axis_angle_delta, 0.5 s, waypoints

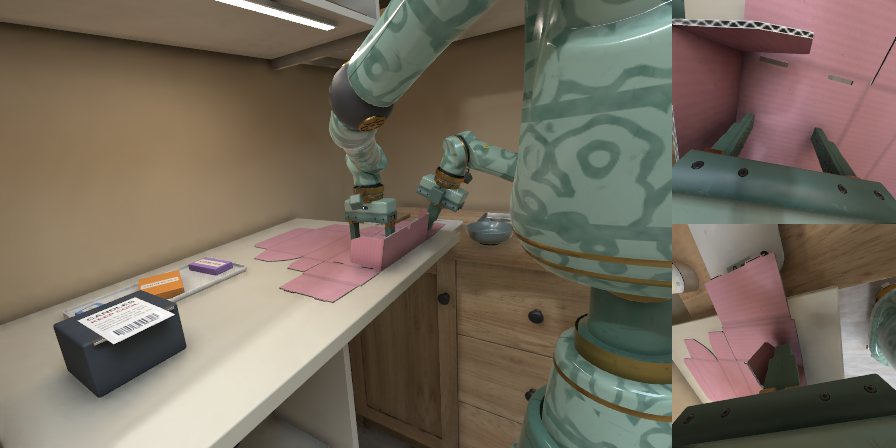R 423 -245 891, 43 2 -90, -90 -6 -43, 0. L 467 -56 875, 0 0 -100, 100 8 0, 80. Base. Camera 2 574 1145, 65 -72 -25, -75 -65 -10

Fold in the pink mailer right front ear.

right position: 2.2 6.3 0.0; rotation: 0.28 0.96 0.09 22.3; gripper: 0.0
left position: 0.0 0.0 -0.7; rotation: -0.59 -0.32 -0.74 0.2
base: 0.0 0.0 0.0
